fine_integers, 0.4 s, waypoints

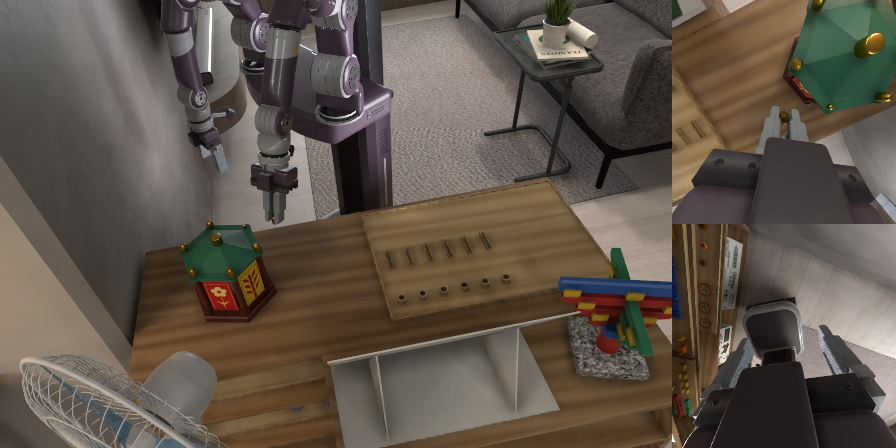R 329 -117 72, 0 0 -100, 0 -100 0, 94. L 394 346 194, 30 15 -94, 41 -91 -1, 15. Base. Camera 769 1152 996, -40 -60 -70, -77 63 -10
32916,-11696,7221,31371,6,30,9400,39354,34556,19381,-29509,-6275,-5063,1473,0,0,0

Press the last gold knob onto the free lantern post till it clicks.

32911,-11692,7209,31359,8,19,9400,44470,29049,20334,-30392,-3553,-5233,0,0,-4,1
